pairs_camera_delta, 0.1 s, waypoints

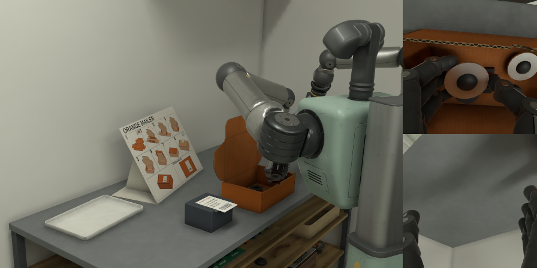R 425 -26 2004, -14 82 56, -93 9 -36, 126, tips 0 -76 145, 23 73 147, 0 74 147, -23 74 147. L 271 163 1860, -3 96 27, -60 20 -78, 43, tips 0 30 145, 23 -23 146, 0 -31 147, -23 -25 146. Base. Camera 721, 2 -96 -27

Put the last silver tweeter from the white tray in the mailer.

R: position x=+0 y=+0 z=+0 rotation rx=-0.1 ry=+0.2 rz=+0.0 thumb thumb_x=+0 thumb_y=+1 thumb_z=+0 index index_x=+0 index_y=+0 index_z=+0 middle middle_x=+0 middle_y=+0 middle_z=+0 ring ring_x=+0 ring_y=+0 ring_z=+0 | L: position x=-2 y=+41 z=+12 rotation rx=-0.3 ry=+0.1 rz=-0.3 grip=-16 thumb thumb_x=+0 thumb_y=-5 thumb_z=-1 index index_x=+0 index_y=+0 index_z=+0 middle middle_x=+0 middle_y=+6 middle_z=-2 ring ring_x=+0 ring_y=+1 ring_z=+0 | base forward=+0 left=+1 turn_left=+0.0
